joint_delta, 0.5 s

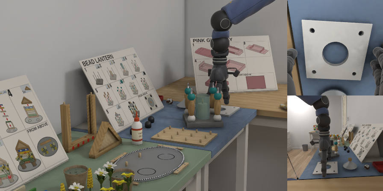R joints 12 110 -42 109 -56 9 42, 427 -790 29, -1 0 -100, 49 87 0, 152, tips 0 -92 176, 15 90 178, -15 91 178. Torso joints 643. Base. Camera 729 1198 538, 1 -97 -23, -100 -1 -2

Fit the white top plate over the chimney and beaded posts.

R498493495498506491499500t500500500i500501500m500499500 B500500500
